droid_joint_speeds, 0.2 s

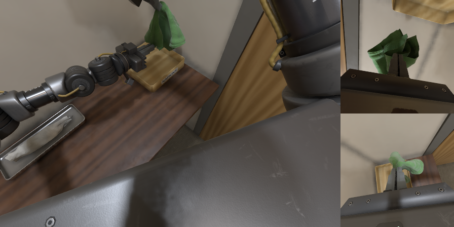R joints 129 -13 -139 75 -80 25 -140, 627 -161 332, 30 -56 -77, -88 -47 0, 2. L joints 67 20 -90 96 2 -16 69, 603 -117 202, 47 -87 -15, 88 48 0, 2. Torso joints 725. Base. Camera 110 -21 601, 43 -16 -89, -34 -94 0

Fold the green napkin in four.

[0.00, 0.00, 0.00, 0.00, 0.00, 0.00, 0.00, 0.97, 0.00, 0.00, 0.00, -0.01, 0.00, 0.00, 0.00, 0.76, 0.000, 0.000, 0.000, 0.00]
